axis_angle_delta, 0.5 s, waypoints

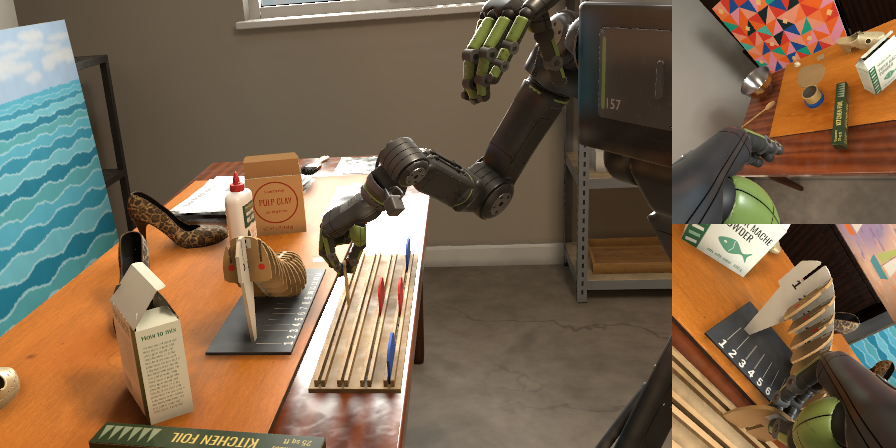R 493 -265 123, -4 -21 -98, 90 -43 5, 0, tips 15 40 124, 24 53 126, 7 55 125, -10 40 60, -21 40 54. L 444 185 483, 0 0 -100, -100 0 0, 96, tips 15 12 123, 21 -106 124, 4 -106 125, -13 -107 122, -28 -104 102. Base. Camera 967 943 625, -34 -89 -31, -92 38 -8

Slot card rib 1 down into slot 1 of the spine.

right position: 6.4 -0.1 8.1; rotation: 0.01 -0.02 1.00 30.4; thumb: 0.1 1.2 -0.4; index: -0.2 -0.7 -0.3; middle: -0.1 -0.4 -0.2; ring: 0.0 0.1 -0.3; little: 0.0 0.1 -0.2
left position: 0.0 -0.1 0.0
base: 0.0 0.0 0.0
